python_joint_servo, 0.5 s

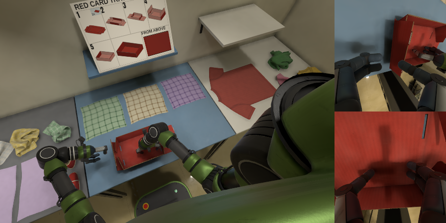R joints -19 -8 92 39 -71 103, 389 -44 18, 0 -1 -100, -5 -100 1, 70, tips 0 -44 144, 12 43 145, -12 43 145. L joints 19 0 92 64 -110 82, 430 186 114, -2 -42 -91, -4 -91 42, 31, tips 0 24 129, 12 -24 131, -12 -24 131. Torso joints 750. Base. Camera 91 -26 939, 46 -21 -86, -41 -91 0
right.servo_j([-0.338, -0.137, 1.601, 0.673, -1.241, 1.805])
right.gripper.move(0.070)
right.move_thumb(0.000, -0.044, 0.144)
right.move_index(0.012, 0.043, 0.145)
right.move_middle(-0.012, 0.043, 0.145)
left.servo_j([0.331, -0.008, 1.601, 1.111, -1.921, 1.425])
left.gripper.move(0.031)
left.move_thumb(0.000, 0.024, 0.129)
left.move_index(0.012, -0.024, 0.131)
left.move_middle(-0.012, -0.024, 0.131)
torso.move(0.750)
base.move(0.000, 0.000, 0.000)

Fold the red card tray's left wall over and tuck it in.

right.servo_j([-0.332, -0.135, 1.576, 0.687, -1.227, 1.782])
right.gripper.move(0.072)
right.move_thumb(0.000, -0.046, 0.144)
right.move_index(0.012, 0.042, 0.146)
right.move_middle(-0.012, 0.044, 0.146)
left.servo_j([0.339, -0.001, 1.586, 1.113, -1.924, 1.413])
left.move_thumb(0.000, 0.025, 0.129)
left.move_index(0.012, -0.023, 0.131)
left.move_middle(-0.012, -0.025, 0.131)
